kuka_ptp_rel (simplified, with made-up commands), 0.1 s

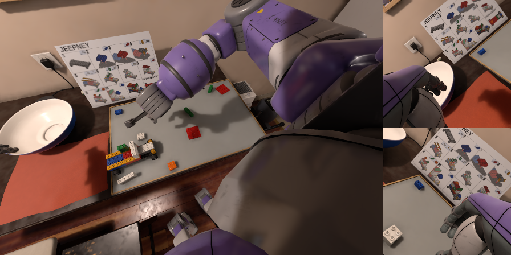R joints 106 41 -115 124 30 -77 107, 450 -113 143, 2 0 -100, 99 -13 2, 29, tips 15 25 125, 24 69 125, 7 68 126, -10 40 66. L joints 97 73 -84 101 86 -46 -2, 515 309 222, 0 0 -100, -87 50 0, 96, tips 15 12 123, 21 -106 124, 4 -106 125, -13 -107 122. Torso joints 466. Base. Head -41 61. Camera 119 -43 586, 37 -32 -87, -66 -75 0

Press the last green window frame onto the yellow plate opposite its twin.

R: PTP_REL {A1 0.39, A2 4.52, A3 -0.94, A4 -0.44, A5 -0.38, A6 4.79, A7 -4.23}
R: GRIP(28.7)
L: PTP_REL {A1 -0.13, A2 -0.07, A3 -0.08, A4 -0.08, A5 -0.04, A6 0.11, A7 -0.01}
